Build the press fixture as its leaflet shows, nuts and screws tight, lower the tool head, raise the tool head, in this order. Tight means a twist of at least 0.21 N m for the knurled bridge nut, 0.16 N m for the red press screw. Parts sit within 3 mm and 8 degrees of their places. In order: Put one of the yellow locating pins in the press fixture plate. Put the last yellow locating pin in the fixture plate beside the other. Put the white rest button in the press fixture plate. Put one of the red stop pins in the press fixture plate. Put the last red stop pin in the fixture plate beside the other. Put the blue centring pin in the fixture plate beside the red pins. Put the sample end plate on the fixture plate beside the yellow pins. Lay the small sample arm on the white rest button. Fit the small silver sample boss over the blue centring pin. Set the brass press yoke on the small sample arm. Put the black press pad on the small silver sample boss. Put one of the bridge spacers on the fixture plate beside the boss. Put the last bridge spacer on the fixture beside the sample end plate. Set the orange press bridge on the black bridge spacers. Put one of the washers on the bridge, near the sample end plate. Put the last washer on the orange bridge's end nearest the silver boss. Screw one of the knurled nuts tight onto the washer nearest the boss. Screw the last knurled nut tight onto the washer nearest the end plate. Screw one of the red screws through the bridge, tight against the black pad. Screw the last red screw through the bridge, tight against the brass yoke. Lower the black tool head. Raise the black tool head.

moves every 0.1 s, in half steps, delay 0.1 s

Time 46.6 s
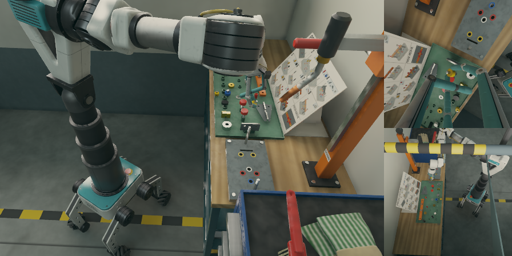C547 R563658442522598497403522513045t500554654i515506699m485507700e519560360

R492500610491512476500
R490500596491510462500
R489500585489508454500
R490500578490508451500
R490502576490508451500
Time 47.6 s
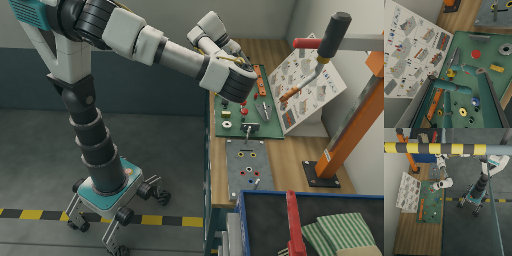C547 R564660476568570480432571518045t500554654i515506699m485507700e528608401

R493592545493504466500
R494612529496502478500
R497616512
R497606504
R497582499
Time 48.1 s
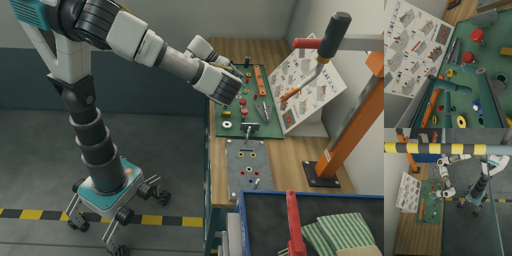C547 R564681482578557476445582516045t500554654i515506699m485507700e522622412

R497558499
R496532500
hold
R497502499
hold
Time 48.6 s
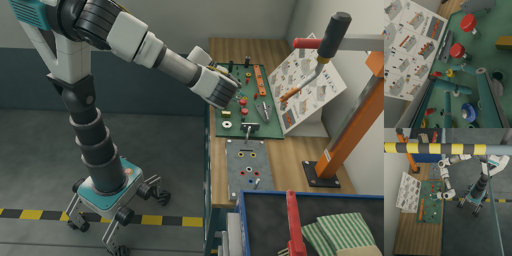C547 R564689482578557476445582516045t500554654i515506699m485507700e521624413

hold
hold
hold
hold
R496496497
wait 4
R500502500
R500506500499500503500
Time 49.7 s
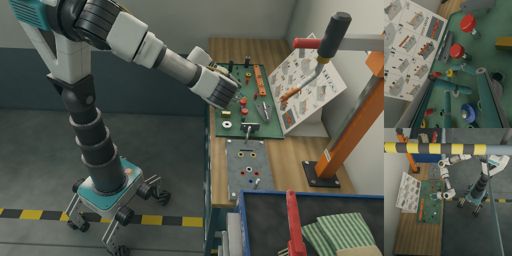C547 R564689482578558476445582516045t500554654i515506699m485507700e521624412

R500508500
R500506500
hold
hold
hold
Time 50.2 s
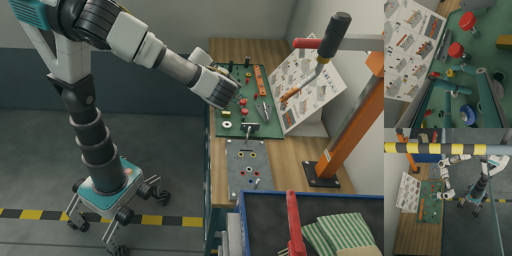C547 R565691482578558476444581516045t500554654i515506699m485507700e520625413

hold
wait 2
R496498500
hold
hold
R497498499i506504500m494504500
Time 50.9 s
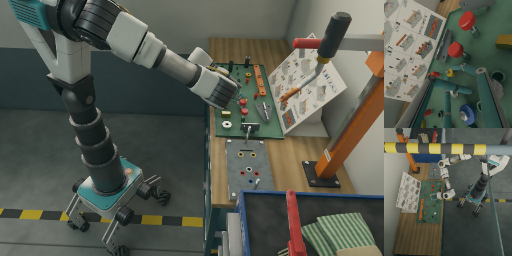C547 R565691482578558476444581516045t500554654i515506699m485506700e520625413

Ri506504499m495504499
hold
Ri504503500m495503500
Ri501502501m498502500
Ri500502501
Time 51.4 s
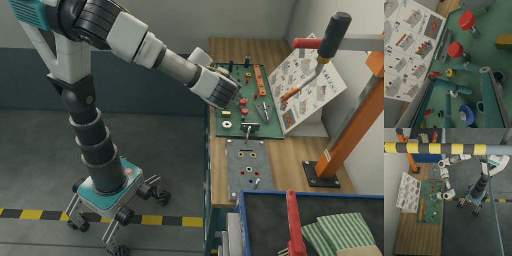C547 R565691482577558476444581516056t500554654i522511699m478511699e520625412

Rm501501500
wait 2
R494480501
R488464503
R485454505
R486456502
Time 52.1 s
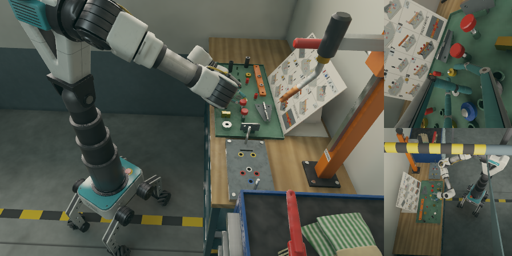C547 R563687482578558476444581516056t500554654i521512699m479512699e521624412

R489470501
R493482499
hold
hold
hold
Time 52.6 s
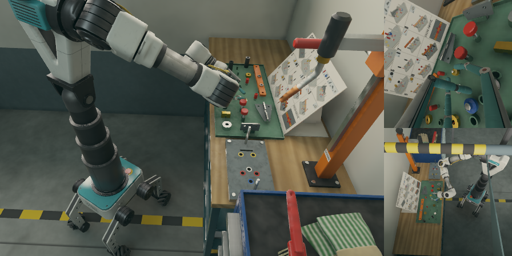C547 R562683483577559476444581516056t500554654i521512699m479512699e521623412

R498482501503502501500t500473526i493496500m507496500
R498470501504504505500t500428544i498499500m502499500
R502468499510512513500t500440536i501501500m499501500
R504476500516518524500t500452518
R506484499521524530500
R508488498523526534500
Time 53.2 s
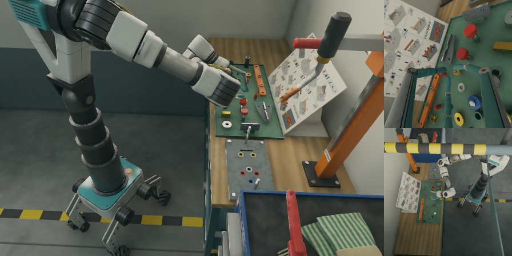C547 R563680483570566475439575525032t500481698i521512699m480512699e523620411

R508490498523528535500e513476485
R508490498524528537500
R510490498524528537500
R509492496525528535500
R509492496525528535500
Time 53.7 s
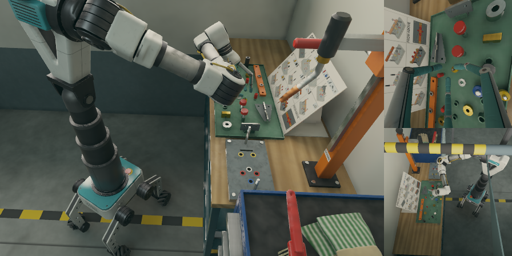C547 R563680482546585476430552549036t500476700i521512699m479512699e525616408

R509492496525528535500
R509492496523528535500
R508494494523528535500
R508498494523528535500
R510500493523526534500
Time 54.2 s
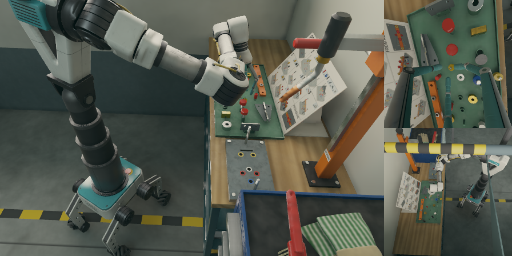C547 R564680482519597485432524570036t500475700i521512699m479512699e526613403

R506510495519520526500
R503518496512512516500
R499516498
hold
hold
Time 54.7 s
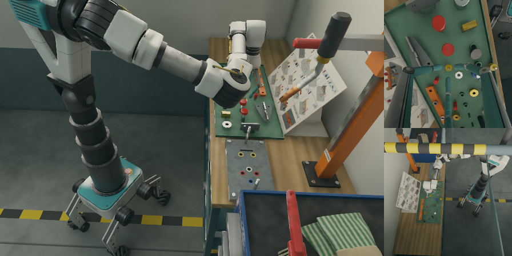C547 R564683482503600494438507578036t500475700i521512699m479512699e526612401

hold
hold
R496508500
R495520498
R495532498
R497536499
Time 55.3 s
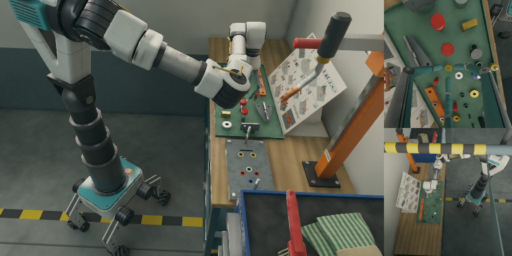C547 R564685482503600494438507578036t500475700i521512699m479512699e526614401

R497534499
R497526499
R497514499
hold
R497500499
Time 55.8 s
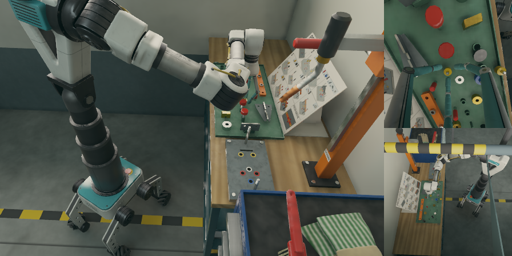C547 R564692482503600494438507578036t500475700i521512699m479512699e525615401

hold
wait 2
Rt500506500i496498500m504498500
hold
Rt500506500i496498500m504498500
Rt500506500i496498500m504497500
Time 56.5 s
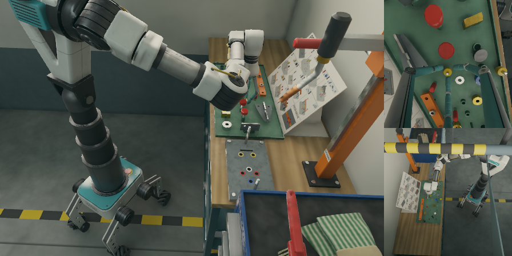C547 R564692482504600494438507578027t500481700i518510699m483511699e525616401

Rt500506500i496498500
Rt500506500i496498500m504497500
Rt500502500i496497500m500499500
Rt500504499i496497499m504498499
Rt500510496i489493495m512493495
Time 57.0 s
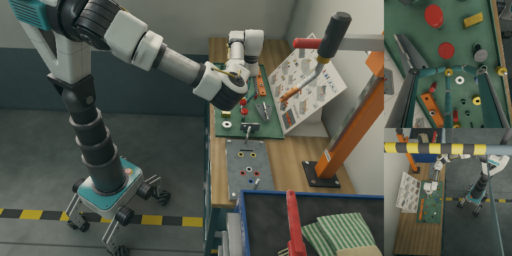C547 R564692482504600494438507578019t500486700i514508700m485509700e525615401

Rt500516493i483490492m519489492
Rt500512495i486492494m515491494
R497496499
R497484499t500510497i486491495
R497468499
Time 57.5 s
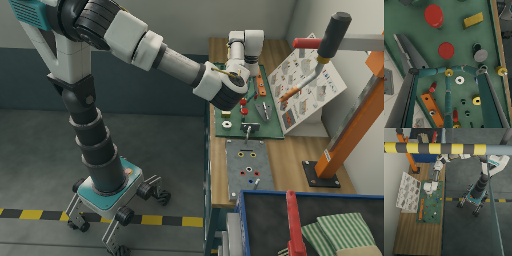C547 R564692482503600494438507578016t500488699i513508699m486509699e525615401

R497442499
R497414499
R497390493
R497376479
R496384449
